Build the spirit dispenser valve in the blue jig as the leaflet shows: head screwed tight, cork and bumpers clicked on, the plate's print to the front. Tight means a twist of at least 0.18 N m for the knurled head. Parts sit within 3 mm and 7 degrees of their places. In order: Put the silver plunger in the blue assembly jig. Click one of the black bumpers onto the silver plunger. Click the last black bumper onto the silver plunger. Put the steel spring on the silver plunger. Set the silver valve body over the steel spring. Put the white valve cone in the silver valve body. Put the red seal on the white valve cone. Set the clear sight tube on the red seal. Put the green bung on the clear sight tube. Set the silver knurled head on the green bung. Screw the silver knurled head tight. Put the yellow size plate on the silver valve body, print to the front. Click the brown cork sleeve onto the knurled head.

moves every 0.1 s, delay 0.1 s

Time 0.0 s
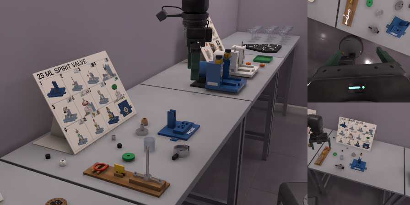C520 R528562486500600500503500600110e603480437

hold
B504498500
B515493500
R499500500 B529487500
B541482500
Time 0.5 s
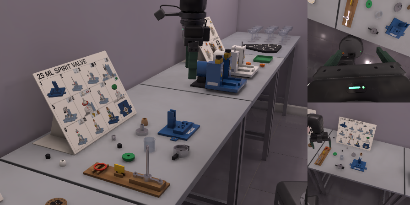C520 R523561488500600500503500600110e597480439

B548478500
B551477500
B550477500
B544480500
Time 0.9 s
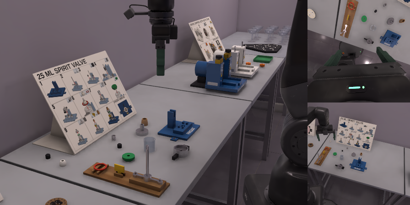C520 R503562498500600500503500600110e581480447

B533485501
B520491501
hold
hold
